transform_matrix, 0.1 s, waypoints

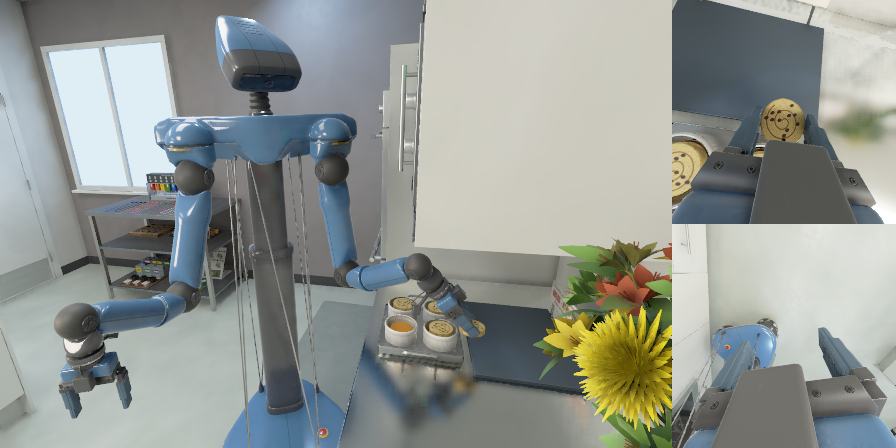R 474 -425 45, 0 0 -100, 0 -100 0, 94. L 495 515 104, 31 61 -73, 89 -45 1, 60. Base. Camera 1199 -26 663, -93 21 -30, 23 97 -2
right matrix: 1.000 0.000 0.001 0.474 0.000 -1.000 0.000 -0.425 0.001 0.000 -1.000 0.045; gripper: 0.094
left matrix: 0.328 0.891 0.314 0.495 0.652 -0.455 0.607 0.515 0.684 0.006 -0.730 0.104; gripper: 0.060
base: 0.000 0.000 0.000

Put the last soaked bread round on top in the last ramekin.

right matrix: 1.000 0.000 0.002 0.474 0.000 -1.000 0.000 -0.426 0.002 0.000 -1.000 0.045
left matrix: 0.328 0.895 0.303 0.447 0.653 -0.446 0.612 0.447 0.683 -0.003 -0.730 0.111
